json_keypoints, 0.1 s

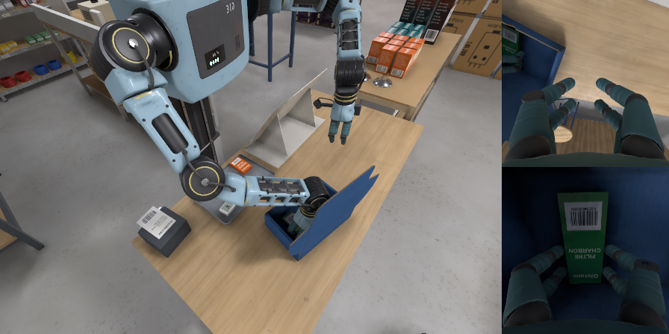R 441 -91 817, 0 0 -100, 35 94 0, 55, tips 18 -37 131, 19 34 131, -19 34 131, -19 -37 131. L 424 177 1028, 10 0 -99, -10 99 -1, 28, tips 19 22 131, 19 -22 131, -19 -22 131, -19 22 131. Base. Camera 522 -482 1566, -39 54 -74, 84 53 -6
{"right": {"points": [440.7, -91.0, 937.3, 427.5, -126.3, 817.3, 454.1, -56.1, 817.2], "thumb": [18.4, -37.0, 130.6], "index": [18.6, 34.4, 130.9], "middle": [-18.6, 34.2, 130.9], "ring": [-18.6, -36.8, 130.9]}, "left": {"points": [411.4, 176.6, 1147.7, 421.4, 201.0, 1028.2, 426.3, 153.0, 1028.6], "thumb": [18.7, 22.4, 130.9], "index": [18.6, -22.1, 131.1], "middle": [-18.6, -21.8, 130.9], "ring": [-18.6, 22.1, 131.3]}, "base": [0.0, 0.0, 0.000]}

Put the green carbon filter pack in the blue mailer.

{"right": {"points": [441.1, -90.9, 935.8, 427.5, -126.9, 815.9, 454.6, -55.5, 815.7], "thumb": [18.4, -36.9, 130.5], "index": [18.6, 36.3, 130.8], "middle": [-18.6, 37.2, 130.9], "ring": [-18.6, -36.5, 130.8]}, "left": {"points": [411.7, 176.6, 1147.6, 421.7, 200.7, 1028.1, 426.6, 153.3, 1028.4], "thumb": [18.7, 21.4, 130.4], "index": [18.6, -21.2, 130.5], "middle": [-18.6, -21.4, 130.9], "ring": [-18.6, 22.2, 131.6]}}
